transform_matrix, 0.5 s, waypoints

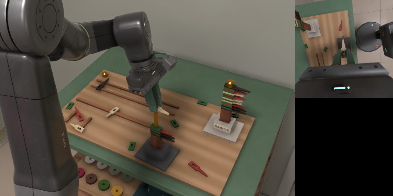R 469 -86 1040, -6 -23 -97, -97 25 0, 16. Base. Camera -165 -300 1655, 70 26 -66, 31 -95 -4
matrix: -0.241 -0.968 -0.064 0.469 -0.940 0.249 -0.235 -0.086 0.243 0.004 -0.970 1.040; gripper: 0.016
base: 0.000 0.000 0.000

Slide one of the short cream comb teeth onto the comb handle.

matrix: -0.241 -0.968 -0.063 0.470 -0.940 0.249 -0.234 -0.086 0.243 0.003 -0.970 1.029; gripper: 0.000
